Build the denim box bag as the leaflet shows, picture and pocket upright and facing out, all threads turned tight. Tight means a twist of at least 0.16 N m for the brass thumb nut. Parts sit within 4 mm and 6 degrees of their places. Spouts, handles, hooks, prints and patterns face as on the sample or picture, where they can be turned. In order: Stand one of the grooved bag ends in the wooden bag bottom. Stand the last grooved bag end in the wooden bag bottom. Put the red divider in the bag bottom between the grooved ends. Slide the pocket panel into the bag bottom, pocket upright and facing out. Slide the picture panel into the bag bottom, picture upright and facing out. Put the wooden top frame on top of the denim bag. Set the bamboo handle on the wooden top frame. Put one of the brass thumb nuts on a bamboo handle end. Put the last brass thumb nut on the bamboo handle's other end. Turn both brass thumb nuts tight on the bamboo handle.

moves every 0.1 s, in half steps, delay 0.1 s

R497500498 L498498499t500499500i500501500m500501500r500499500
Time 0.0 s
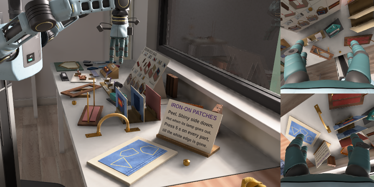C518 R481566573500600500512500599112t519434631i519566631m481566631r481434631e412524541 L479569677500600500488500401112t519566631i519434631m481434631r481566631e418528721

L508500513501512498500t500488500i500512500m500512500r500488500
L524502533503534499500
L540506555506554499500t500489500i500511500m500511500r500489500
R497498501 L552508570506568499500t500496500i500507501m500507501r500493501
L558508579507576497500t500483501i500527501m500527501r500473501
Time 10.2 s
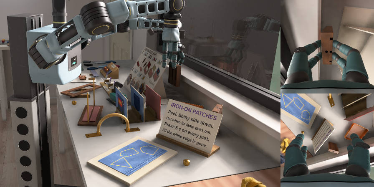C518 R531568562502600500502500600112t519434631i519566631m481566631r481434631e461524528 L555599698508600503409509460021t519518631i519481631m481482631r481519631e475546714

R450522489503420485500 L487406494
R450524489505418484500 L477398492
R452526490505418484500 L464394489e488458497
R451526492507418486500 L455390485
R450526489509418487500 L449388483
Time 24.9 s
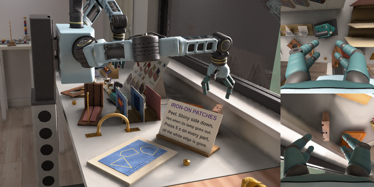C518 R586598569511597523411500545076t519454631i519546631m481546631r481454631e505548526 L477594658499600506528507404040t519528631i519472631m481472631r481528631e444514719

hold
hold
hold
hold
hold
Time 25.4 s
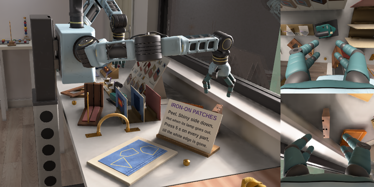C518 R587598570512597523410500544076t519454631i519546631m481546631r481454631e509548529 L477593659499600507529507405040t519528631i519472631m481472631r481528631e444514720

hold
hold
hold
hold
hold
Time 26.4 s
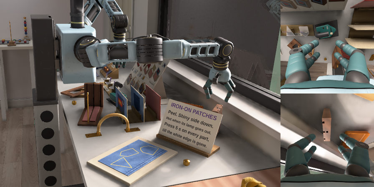C518 R587606570511597523410500544055t519465631i519536632m481536632r481464632e510551529 L477593659499600507529507405040t519528631i519472631m481472631r481528631e444514720

Rt500504499i500496499m500496499r500504499
Rt500513498i500484497m500484497r500516497
Rt500505500i500492499m500492499r500508499
Rt500497501i500502500m500502500r500498500
hold
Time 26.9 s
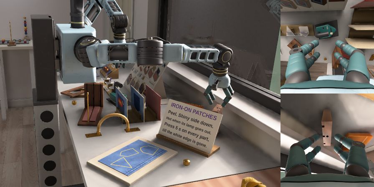C518 R587610570511597523410500544039t519472631i519526630m481526630r481474630e510552529 L477593659499600507529507405040t519528631i519472631m481472631r481528631e444514720

hold
hold
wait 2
R499516502498500499500t500505500i500495500m500495500r500505500
R499536502
R499550502t500505500
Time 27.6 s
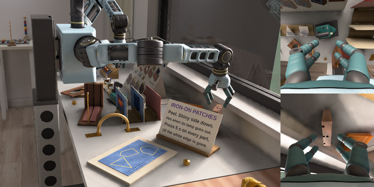C518 R587611570512597523410500544046t519469631i519531631m481531631r481469631e510553529 L477593659499600507529507405040t519528631i519472631m481472631r481528631e444514720

R497554501t500502500i500498500m500498500r500502500
R497554501t500506499i500492499m500492499r500508499
R497550501t500503500i500496500m500497500r500503500
R497536501t500508498i500489498m500489498r500511498
Rt500498501i500502501m500502501r500498501
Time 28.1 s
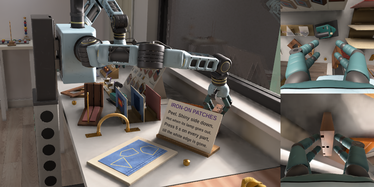C518 R588622570512597523410500544033t519475631i519524631m481524630r481475630e511556529 L477593659499600507529507405040t519528631i519472631m481472631r481528631e444514720

Rt500497501
Rt500503501i500497501m500497501r500503501
Ri500496500m500496500r500504500
Ri500495500m500495500r500505500
Rt500506500i500495500m500495500r500505500
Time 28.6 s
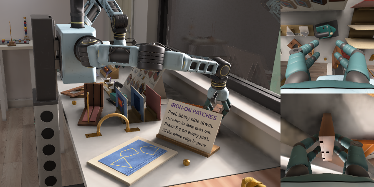C518 R588624570512597523410500544025t519479631i519521631m481521631r481479631e511557529 L477593659499600507529507405040t519528631i519472631m481472631r481528631e444514720

Rt500501500i500499500m500495500r500505500
Rt500503499i500497499m500497499r500503499
Rt500507497i500488496m500489496r500510496
Rt500512495i500481493m500482493r500517493
R496494502t500513495i500479492m500480492r500520492
R496480502
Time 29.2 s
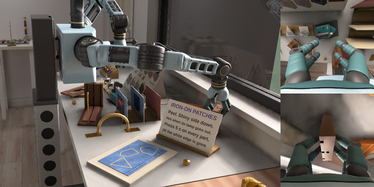C518 R588624570512597523410500544021t519482631i519519631m481519631r481482631e511557529 L477593659499600507529507405040t519528631i519472631m481472631r481528631e444514720

R496462502
R497448501r500518493
R497440501
R497438501
R496442502
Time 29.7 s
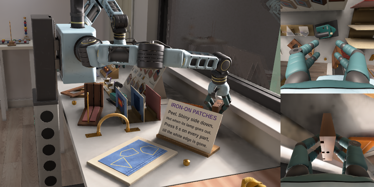C518 R588617570512597523410501544021t519482631i519519631m481519631r481482631e510555529 L477593659499600507529507405040t519528631i519472631m481472631r481528631e444514720

R496458502
hold
hold
R497494501
hold
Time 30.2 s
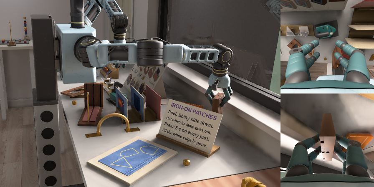C518 R588610570512597523410500544021t519482631i519519631m481519631r481482631e510553529 L477593659499600507529507405040t519528631i519472631m481472631r481528631e444514720

hold
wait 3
R496468502500488500500 L514490530496484507500t500512500i500488500m500488500r500512500
R493434503500476500500e506478513 L532482561491468513500t500524500i500476500m500476500r500524500
R483400511500458500500e503464517 L550472595486452522500t500530500i500468500m500468500r500532500
R469382522500444500500 L557468617481442526500t500523500
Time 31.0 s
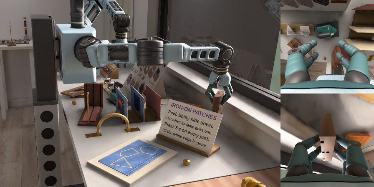C518 R587604570510597524407500538021t519482631i519519631m481519631r481482631e510550529 L480592664494600503538505408070t519544632i519458632m481458632r481542632e442518725

R444382535500432500500 L563466627478436526500
R423392545500424500500 L563466630476432525500
R402416555500420500500 L564464633473432523500e479558546
R389440564499420502500 L562466632472432520500e485556538
R380460570499422502500 L558468624473436516500
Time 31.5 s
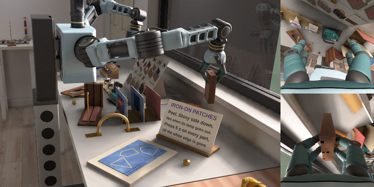C518 R575584578499597526400501491021t519482631i519519631m481519631r481482631e508544529 L493585688480596480574501432107t519562631i519439631m481439631r481561631e436529736

R375472574499424502500 L550474607477444513500
R372478574499424502500 L533482574485462509500
R371480573501426503500e497490501 L517490540
R371480573501426503500e500486507 L506494516497492501500
R371482573501426503500e505482515
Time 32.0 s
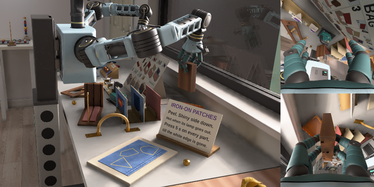C518 R550579593486597520418500443021t519482631i519519631m481519631r481482631e506542527 L501580704481591462590500457107t519562631i519438631m481438631r481561631e435533738

R371482573501426503500e510480525
R371482576501426503500
R371482576501426503500
R370482575501426503500
R370484575501426503500
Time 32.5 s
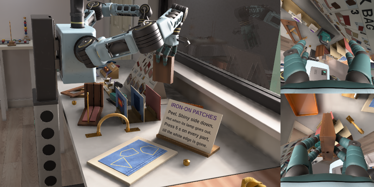C518 R525575608477597511456500410021t519482631i519519631m481519631r481482631e509538534 L501580705482591462590500457107t519562631i519438631m481438631r481561631e435534738

R370484575501426503500
R370484575502426501500e520466583
R371484573502426501500e516464592
R378484569502430501500e513466597
R390486562501438503500e508470594
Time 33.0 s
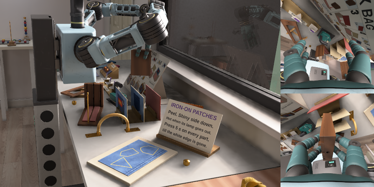C518 R503572621475597499501500400021t519482631i519519631m481519631r481482631e512532546 L501580705482591462590500457107t519562631i519438631m481438631r481561631e435533738

R422490542501458503500e506482568
R455494521501476503500
hold
L499498494
hold
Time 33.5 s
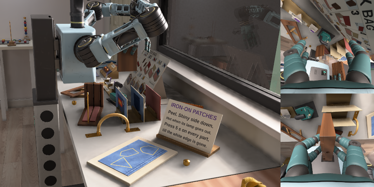C518 R488570629475597492529500404021t519482631i519519631m481519631r481482631e513529558 L501580705482591462590500457107t519562631i519438631m481438631r481561631e435533738

hold
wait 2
R499500497 L498498496
R499500494 L499498494
hold
hold
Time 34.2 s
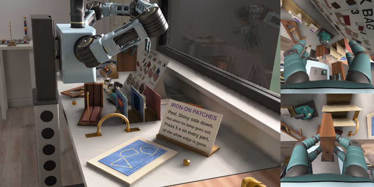C518 R488570629475597492529500404021t519482631i519519631m481519631r481482631e513529558 L501580704482591462590500457107t519562631i519438631m481438631r481561631e435533738

Rt500511496i500479491m500480491 L498498496
hold
hold
B497499497
B487495487
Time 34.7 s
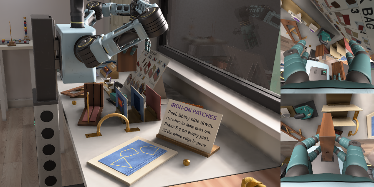C518 R488570629475597492529500404021t519482631i519519631m481518631r481482631e512529557 L501580704482591462590500457107t519562631i519438631m481438631r481561631e435533738

B474489474
B461485461
B451482452
B446480447
B445480447
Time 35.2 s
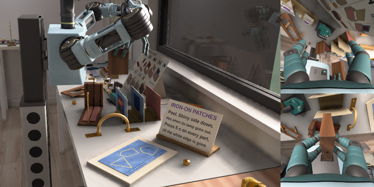C518 R473570607474597496517500401021t519482631i519519631m481518631r481482631e484529530 L495580680477591464584500446107t519562631i519438631m481438631r481561631e434533721

B448481449
R504500505 B455483455
B466487465
B479492478
B492497492
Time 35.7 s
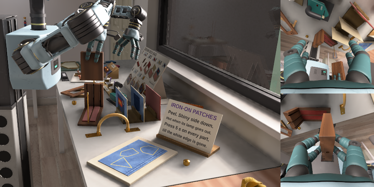C518 R449570582474597500500500400021t519482631i519519631m481518631r481482631e452529508 L484580651472591469574500433107t519562631i519438631m481438631r481561631e432533703

hold
hold
hold
hold
hold
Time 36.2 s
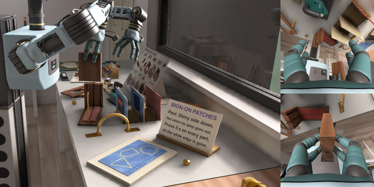C518 R450570583474596500500500400021t519482631i519519631m481518631r481482631e452529508 L485581652471590469574500432107t519562631i519438631m481438631r481561631e431533703

hold
hold
R500502500 Lt500501500i500498500m500498500r500502500
R493520500 Lt500505500i500495500m500495500r500505500
R488542500 Lm500496500
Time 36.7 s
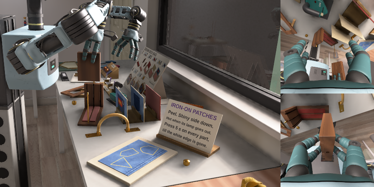C518 R449570583474597500500500400021t519482631i519519631m481518631r481482631e452529508 L484580651471591469574500432107t519562631i519438631m481438631r481562631e431533703

R487558498500498500500
R488560500
R493548500
R496530499
R497514498
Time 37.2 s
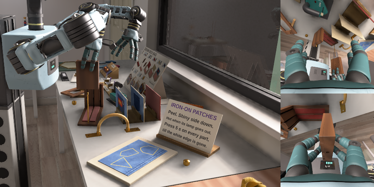C518 R448581583474596499501500400021t519482631i519519631m481518631r481482631e454533507 L484580651471591469574500432112t519567631i519433631m481434631r481566631e431533703

hold
hold
hold
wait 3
R498502499501500498500
R498506499
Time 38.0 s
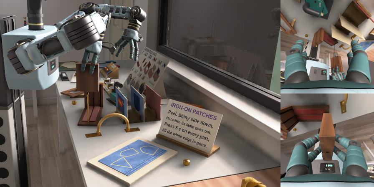C518 R448582583474596500501500400021t519482631i519519631m481518631r481482631e454533507 L484580651471591469574500432112t519567631i519433631m481434631r481566631e431533703

R497512498
R497514498
R497516498
R498516499
R498516499
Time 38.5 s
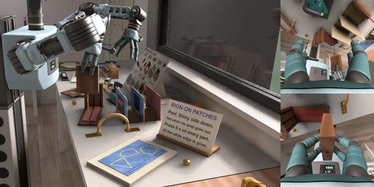C518 R448585583474597500501500400021t519482631i519519631m481518631r481482631e455534507 L484580651471591469574500432112t519567631i519433631m481434631r481566631e431533703

R498514499
R497510498
hold
hold
hold
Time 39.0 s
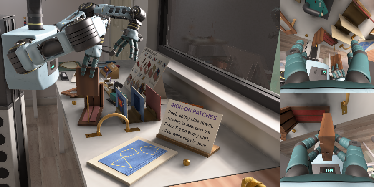C518 R447587583474597500501500400021t519482631i519518631m481518630r481481631e455535507 L484580651471591469574500432112t519567631i519433631m481434631r481566631e431533703

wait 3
R498498499
R497494498
R496492499
R496494499
R496498499
R497504498t500511497i500480492r500519492
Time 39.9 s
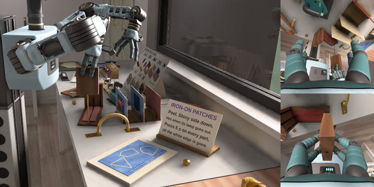C518 R447586583474597500501500400021t519482631i519518631m481518630r481481631e455535507 L484580651471591469574500432112t519567631i519433631m481434631r481566631e431533703

R498506499
R499508497
hold
hold
hold
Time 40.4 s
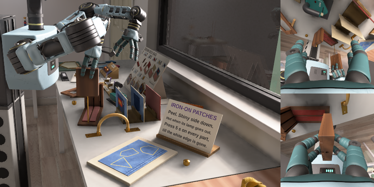C518 R447588583474597500501500400021t519481631i519518631m481518630r481481631e455535507 L484580651471591469574500432112t519567631i519433631m481434631r481566631e431533703

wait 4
R497514498501502498500
R498532496503502499500e500508493
R498554496504502498500i500481492m500482493
R499568494
R498584496
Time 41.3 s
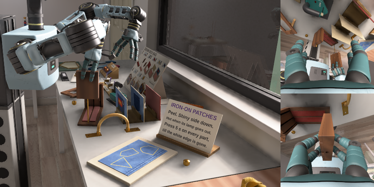C518 R447593583475597501500501400021t519481631i519518631m481518630r481481631e455538506 L484580651471591469574500432112t519567631i519433631m481434631r481566631e431533703

R497594498
R497600498
R497598498
R497582498
R497562498
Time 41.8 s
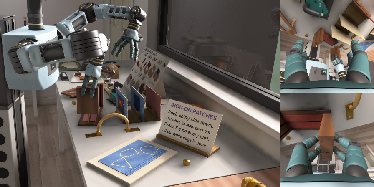C518 R447610583475597502500502400021t519481631i519518631m481518630r481481631e458544506 L484580651471591469574500432112t519567631i519433631m481434631r481566631e431533703

R498544499e507516504
R498532499e504508505
R498520499
hold
hold
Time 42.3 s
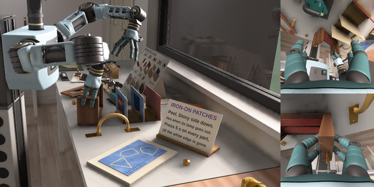C518 R447620583475597502500502400021t519481631i519518631m481518630r481481631e460548507 L484580651471591469574500432112t519567631i519433631m481434631r481566631e431533703

hold
Rt500509497i500485494m500486495r500515494 L515512481505484496500t500494500i500507500m500506500r500494500
Rt500503499i500495498m500495498r500505498 L535526465511468490500t500487500i500513500m500512500r500488500
Rt500499500i500501500m500501500r500499500 L554540447516450487500r500488500e529500478
Rt500497500i500503500m500503500r500497500 L566548436520438484500t500490499i500510499m500511499r500489499
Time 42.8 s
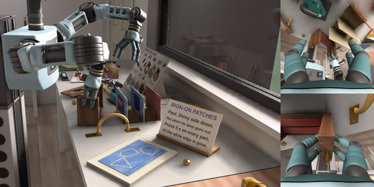C518 R447620583475597502499502400023t519480631i519519631m481519630r481480631e460548507 L488584647479593470582500443096t519556632i519444632m481443632r481557631e433533701

Rt500495500i500505500m500505500r500495500 L574552427523432484500t500490499i500510499m500511499r500489499
R497496498t500491500i500509500m500509500r500491500 L577556423524430485500t500489500i500510500m500511500r500488500
R497474498500502500500t500493500i500507500m500507500r500493500 L579556423526428486500t500488500i500511500m500512500r500487500e564488425
R501446496501508503500i500506500m500506500 L579558423528428487500t500488500i500512500m500513500r500487500e569494409
R513418487499520504500t500487499i500514500m500515500r500486500 L579558423528428490500t500495500i500511500m500505500r500495500
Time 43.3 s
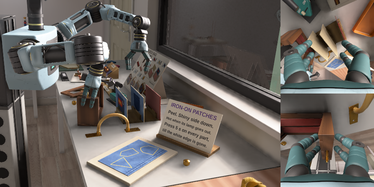C518 R447617582475597502498502400040t519471631i519528631m481528631r481472631e459546507 L505595633498598482599499487065t519540631i519458631m481459631r481540631e444530689

R529404474500534507500t500480500i500521500m500521500r500480500 L578558422529430493500t500495500i500504500m500505500r500495500
R552408453501550510500 L573552428527436496500t500499500m500501500r500499500
R572420435501564513500 L563544436523444498500t500495499i500505499m500508499r500492499e558534385
R584432423505574515500m500505500 L543530456516462498500t500499500i500503500m500503500r500498500e542536422
R589438419505578515500 L521516475508478498500t500495499i500508499m500508499r500492499
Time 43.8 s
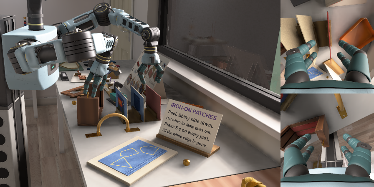C518 R458601574471595513465502406080t519452631i519548631m481548631r481453631e451543494 L519605621503600500596497527052t519534631i519465631m481466631r481533631e457534666

R589440419506580513500 Lt500501500i500500501m500499500r500501500
R588442421506578513500r500499500 Li500499500
R580448428507572512500 Lr500503501
R569456438506562509500
R546472459506542506500
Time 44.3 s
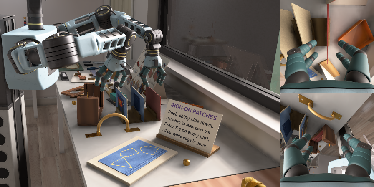C518 R475590559474591532423500436081t519452631i519548631m481549631r481452631e441545483 L520606619504600501595496531053t519535631i519466631m481466631r481534631e458535665

R524484478
hold
hold
hold
hold
hold
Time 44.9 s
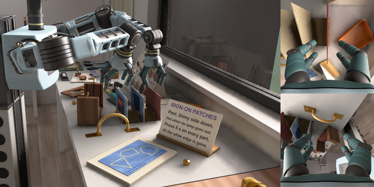C518 R479588556476590535417500444081t519452631i519548631m481549631r481452631e439545481 L520606619504600501595495531053t519535631i519465631m481466631r481535631e458535665

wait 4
R498500503 L498500503
R497500505
hold
L498498503
hold
R497498501
hold
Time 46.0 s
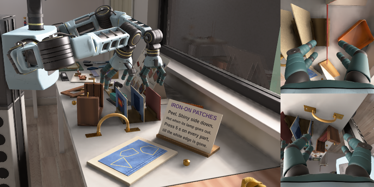C518 R479588557476590535417500444081t519452631i519548631m481549631r481452631e439545482 L520606620504600501595496531053t519535631i519465631m481466631r481535631e458535665

Rt500494500i500506500m500506500r500494500 L497502501t500494501i500506500m500506501r500494500
Rt500482500i500518500m500517500r500482500 L499522502t500488501i500512500m500512501r500488500
Rt500484500m500517500 L499542502t500488500i500512500m500512500r500488500
L501556503t500487500i500512500m500512500r500487500
L499558502t500494500i500511500r500489500
Rt500499500 L499542502t500495500i500505500r500494500
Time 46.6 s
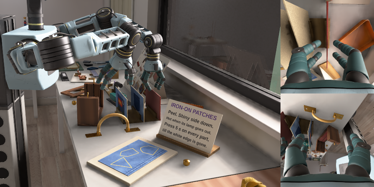C518 R479588557476590535417500444112t519435631i519566631m481566631r481434631e439545482 L520613620504600502595496531023t519519631i519480631m481480631r481520631e459538665

Lt500496500i500505500m500505500r500496500
Lt500491497i500511496m500512496r500489496
Lt500495500i500505500m500505500r500494500
Lt500495500i500504500m500504500r500495500
Li500502501m500502501r500498501
